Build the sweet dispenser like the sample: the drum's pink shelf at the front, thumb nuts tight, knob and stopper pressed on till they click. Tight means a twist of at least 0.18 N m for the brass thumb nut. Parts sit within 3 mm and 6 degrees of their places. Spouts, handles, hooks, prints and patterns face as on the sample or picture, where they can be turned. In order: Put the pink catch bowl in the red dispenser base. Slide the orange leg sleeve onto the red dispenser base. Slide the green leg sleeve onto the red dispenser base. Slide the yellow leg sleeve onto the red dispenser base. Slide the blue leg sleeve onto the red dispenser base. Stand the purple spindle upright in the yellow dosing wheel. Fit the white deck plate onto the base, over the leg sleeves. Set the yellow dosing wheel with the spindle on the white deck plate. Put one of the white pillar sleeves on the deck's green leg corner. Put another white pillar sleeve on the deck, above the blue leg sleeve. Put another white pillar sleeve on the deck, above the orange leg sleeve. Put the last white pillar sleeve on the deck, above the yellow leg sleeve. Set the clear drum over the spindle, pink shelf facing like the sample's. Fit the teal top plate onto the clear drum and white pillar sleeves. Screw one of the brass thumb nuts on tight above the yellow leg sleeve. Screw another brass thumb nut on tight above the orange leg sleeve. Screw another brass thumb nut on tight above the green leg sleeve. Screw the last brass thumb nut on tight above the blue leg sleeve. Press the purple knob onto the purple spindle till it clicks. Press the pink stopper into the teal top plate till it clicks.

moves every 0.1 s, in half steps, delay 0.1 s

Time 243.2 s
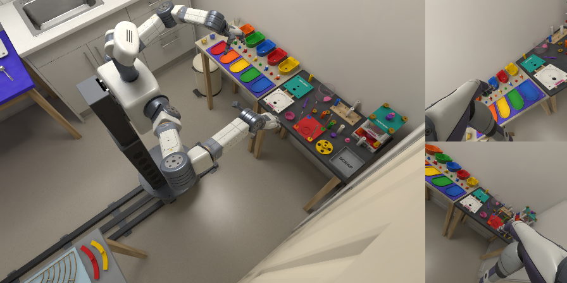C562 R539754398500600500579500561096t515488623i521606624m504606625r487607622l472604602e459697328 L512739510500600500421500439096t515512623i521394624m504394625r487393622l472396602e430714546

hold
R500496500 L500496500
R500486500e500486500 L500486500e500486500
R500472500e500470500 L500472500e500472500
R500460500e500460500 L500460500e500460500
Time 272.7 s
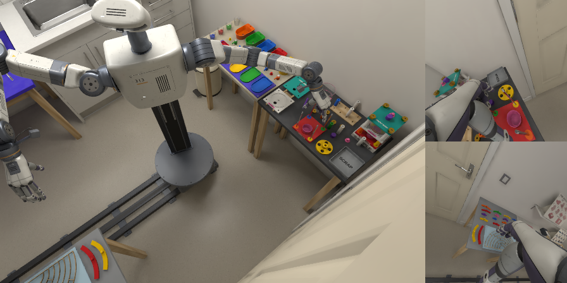C562 R330719328500600500530500405096t515488623i521606624m504606625r487607622l472604602e291662426 L607777430491599491432500573071t515512623i516395624m506457575r490460566l478461559e532745500

L522472521495490503500t500486501i500515501
L542482543493484506500t500490500i500512500
L560496559491478506500t499490500i499512500
L568504567487474507500t499489500i499512500
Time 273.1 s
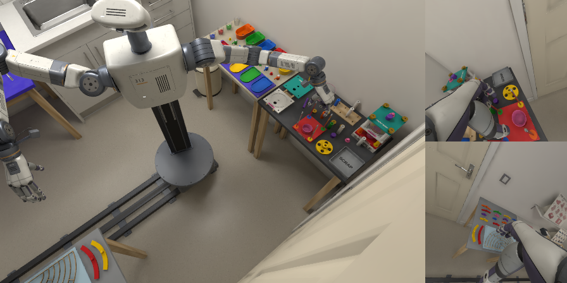C562 R330719328500600500530500405096t515488623i521606624m504606625r487607622l472604602e291662426 L614772437489599487425501566041t515493625i516417626m506457575r490460566l478461559e534744500

L567516568485474508500t500490500i500511500
L559540562487472507500t500491500i500506500
L548562552487472505500t500491500i500504500
L536580538487472505500t500498499i500506499m500500499
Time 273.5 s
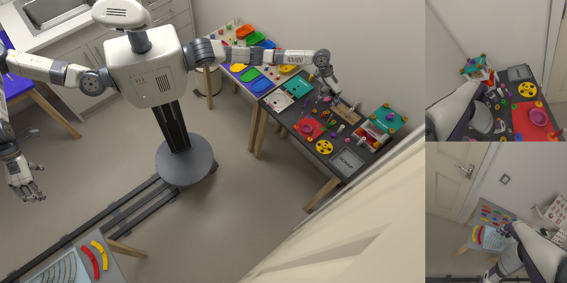C562 R330719328500600500530500405096t515488623i521606624m504606625r487607622l472604602e291662426 L628778450487596474413502549023t515481625i515428626m506457574r490460566l478461559e536744496

L525588527487474505500t501498500i500502500m500499500
L517580520490478502500t500498500
L514562515492484502500m500500501
L509544510494488501500
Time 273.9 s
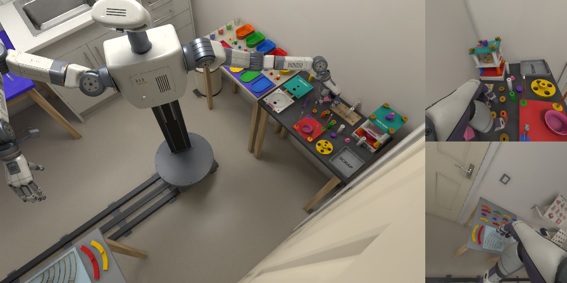C562 R330719328500600500530500405096t515488623i521606624m504606625r487607622l472604602e291662426 L633795455489592463406502533019t515477625i515430626m506456574r490460566l478461559e535748491

L506526507
L503512503500496500500
hold
hold
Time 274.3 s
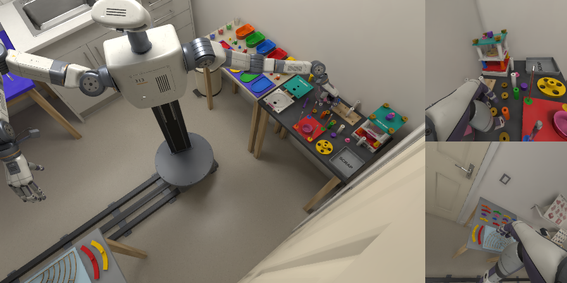C562 R330719328500600500530500405096t515488623i521606624m504606625r487607622l472604602e291662426 L635800456491591460404502528018t515476625i515430626m506457575r490460566l478461559e535749489

L499512494
L497526488500502498500
L497532486
L497530486t500494500i500506500
